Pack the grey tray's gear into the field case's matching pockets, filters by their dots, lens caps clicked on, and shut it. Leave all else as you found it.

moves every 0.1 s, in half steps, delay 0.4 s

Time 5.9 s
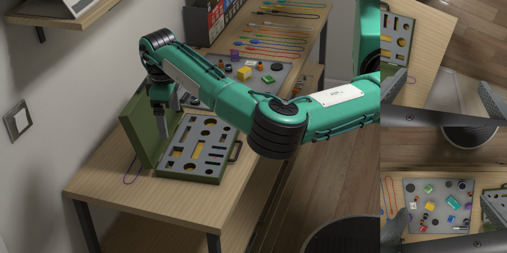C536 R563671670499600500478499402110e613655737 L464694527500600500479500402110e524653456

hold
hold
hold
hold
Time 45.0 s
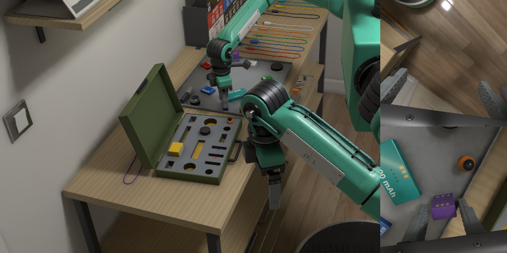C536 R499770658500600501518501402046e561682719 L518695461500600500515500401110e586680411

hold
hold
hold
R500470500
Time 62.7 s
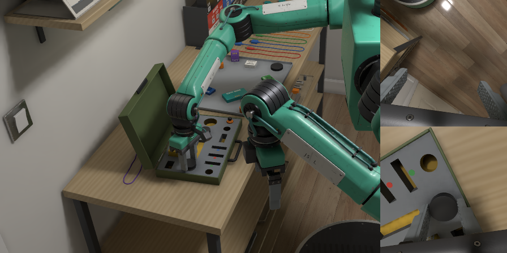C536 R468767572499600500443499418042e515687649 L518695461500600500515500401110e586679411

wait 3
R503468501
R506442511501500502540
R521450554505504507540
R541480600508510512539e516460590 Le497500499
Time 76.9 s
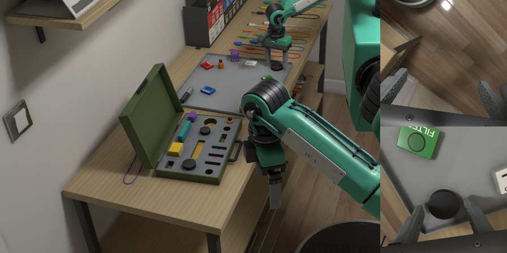C536 R555774725500600500418501558062e640680731 L519695461500600500515500401110e586679411

R502500499500500500460
R502498499500500500460
R502498499500500500460
R502498499501500502490
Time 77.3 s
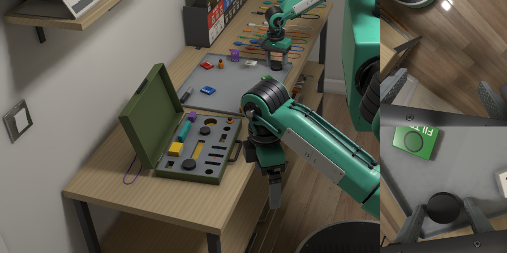C536 R556776725501600500418501557062e638680731 L519695461500600500515500401110e586679411

R500498500501500502490
R502498499500500500490
hold
hold
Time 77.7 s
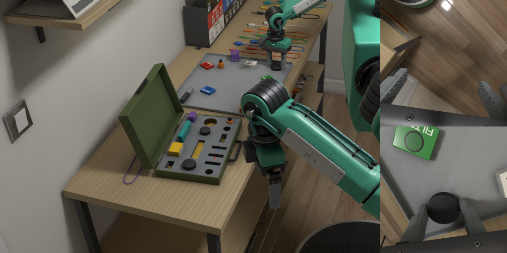C536 R556776725501600500418501557048e638680731 L518695461500600500515500401110e586679411

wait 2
R498470494
R493440481
R483428446
R472436408
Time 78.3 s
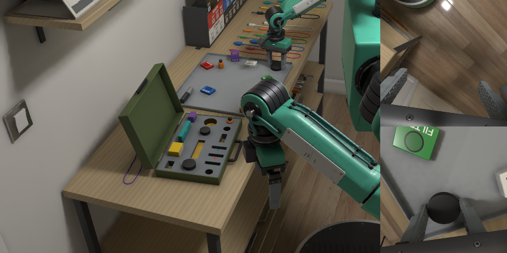C536 R556776725500600500418500557048e638680731 L518695461500600500515500401110e586679411

R464456383
R461476376
R462490373
R462494373e386498508 Le499500498
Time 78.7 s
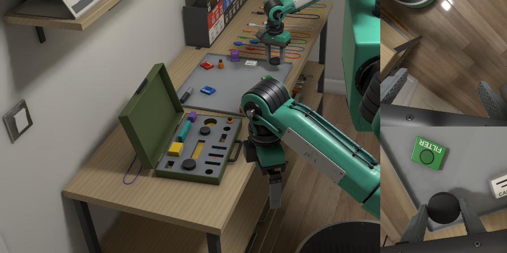C536 R553765717500600500418500558048e640679731 L519695461500600500515500401110e586679411

R460496372e370494503
R460498374e362494493
R467502388e371498483
R471500406
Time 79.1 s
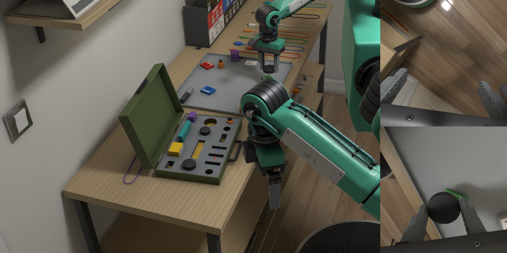C536 R544760691500600500418500558048e625680733 L518695461500600500515500401110e586679411

R479502429
R486508448
R491512469
R497514484
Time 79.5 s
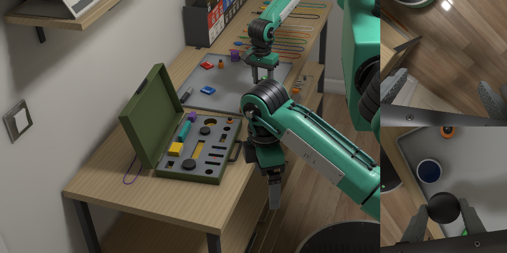C536 R535760667501600500418500558048e598679733 L518695461500600500515500401110e586680411

R501514496
R502512499
hold
hold
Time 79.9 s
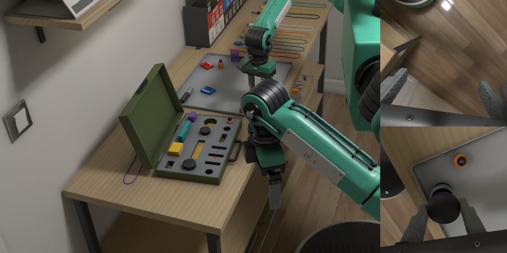C536 R532762657500600500418500557048e584680730 L518695461500600500515500401110e586680411

hold
hold
hold
hold
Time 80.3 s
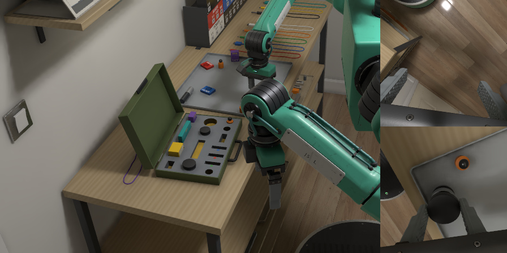C536 R532765657500600500418500557048e582681729 L518695461500600500515500401110e586680411

R503500501
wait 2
R503498501
R503500501
R502506499
R501514497502500499500
R502516499
R502514499
R502512499
R503512501
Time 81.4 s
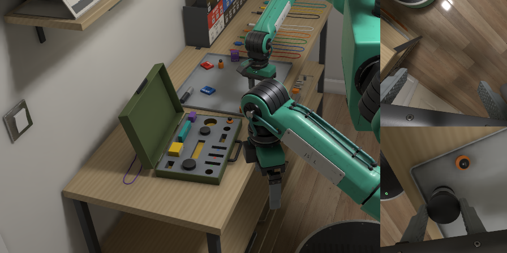C536 R532766657500600500418500558048e583681729 L519695461500600500515500401110e586680411

R503514501
R503514501
hold
hold
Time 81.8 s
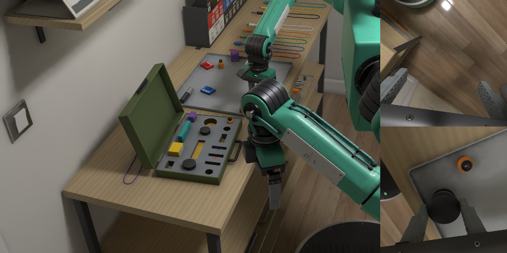C536 R532769656501600500418500557048e581683728 L518695461500600500515500401110e586680411

R501498502
R501482502
R503460501e505480502
R504446501
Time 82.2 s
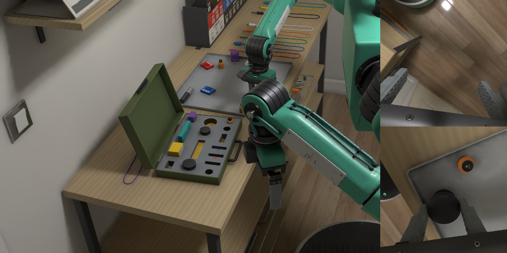C536 R532770656500600500418500557048e581683728 L519695461500600500515500401110e586679411

R504460499
hold
hold
R501500502
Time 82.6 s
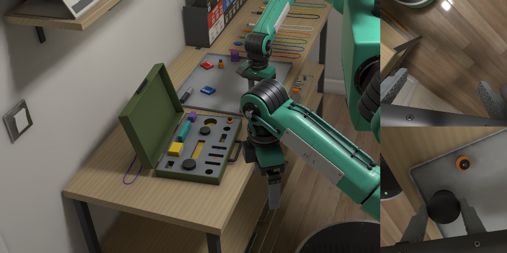C536 R532765656500600500418500557048e582682729 L518695461500600500515500401110e586680411

hold
hold
R489478493
R473460484
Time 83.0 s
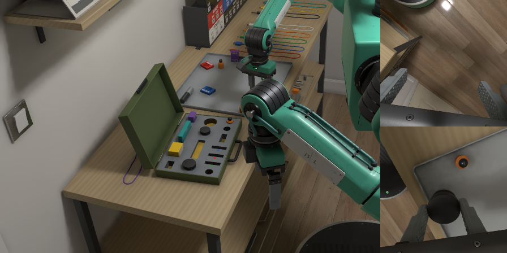C536 R532761656501600500418500557048e582680729 L518695461500600500515500401110e586679411

R441464464
R413482446
R397494436e388492440
R395498435500500500500e393496436
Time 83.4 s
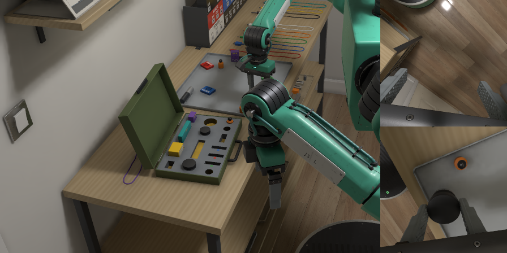C536 R530759655500600500418500557048e582679729 L519695461500600500515500401110e586679411

R397496434e402500431
R402498437e409502426
R416498449
R436500461
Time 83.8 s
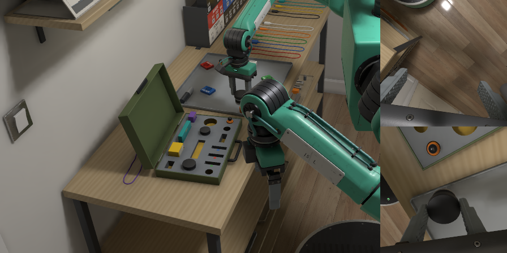C536 R512755645501600500418501558048e564677721 L518695461500600500515500401110e586679411

R457506475
R471510485
R487514492
R497514499
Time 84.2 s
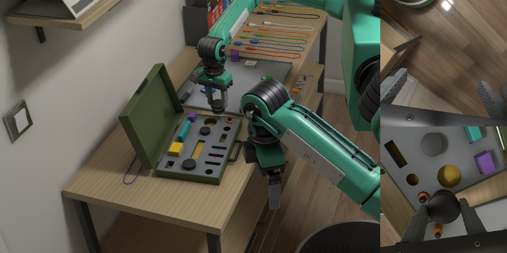C536 R492755633502600500418501558048e545677707 L518695461500600500515500401110e586679411

R503514501500500500500
R503510503
hold
hold
